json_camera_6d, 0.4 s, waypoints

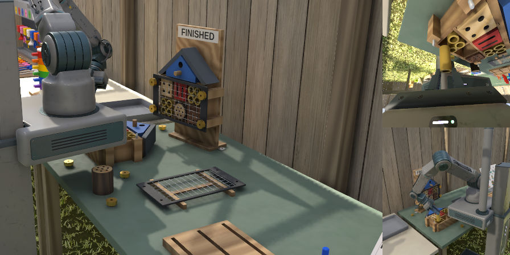R -373 -86 1697, -19 87 -45, 97 10 -21, 27. Base. Camera 597, 3 -95 -30
{"arm": {"position": [-0.373, -0.086, 1.697], "rotation": [0.138, 0.475, 0.869, 0.973, 0.100, -0.209], "gripper": 0.027}, "base": [0.000, 0.000, 0.000]}

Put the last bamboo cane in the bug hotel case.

{"arm": {"position": [-0.372, -0.078, 1.700], "rotation": [0.141, 0.480, 0.866, 0.973, 0.093, -0.211], "gripper": 0.023}, "base": [0.000, 0.000, 0.000]}
